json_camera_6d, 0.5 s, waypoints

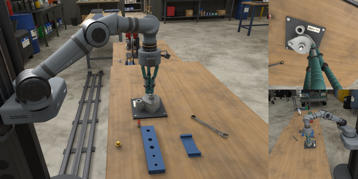R 72 3 977, 3 89 46, -89 -19 42, 12. Base. Camera 525, -3 -89 -46
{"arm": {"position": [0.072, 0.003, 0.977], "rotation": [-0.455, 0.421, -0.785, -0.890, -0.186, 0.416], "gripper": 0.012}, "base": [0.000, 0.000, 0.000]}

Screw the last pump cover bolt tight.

{"arm": {"position": [0.072, 0.002, 0.977], "rotation": [-0.956, 0.160, -0.247, -0.293, -0.429, 0.854], "gripper": 0.027}, "base": [0.000, 0.000, 0.000]}
